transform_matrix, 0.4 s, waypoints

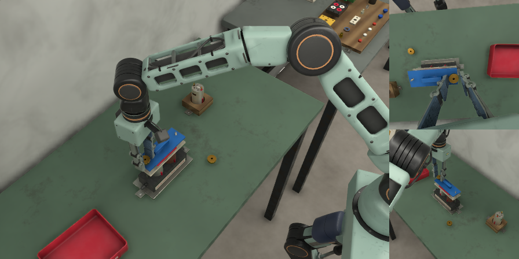R 625 37 1007, 0 0 -100, 18 98 0, 33. Base. Camera 333 531 1841, 19 -59 -79, -95 -31 1
matrix: -0.984 0.177 0.001 0.625 0.177 0.984 -0.001 0.037 -0.001 -0.001 -1.000 1.007; gripper: 0.033
base: 0.000 0.000 0.000

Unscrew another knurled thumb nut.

matrix: -0.587 0.810 -0.001 0.626 0.810 0.587 0.000 0.036 0.000 0.000 -1.000 1.007
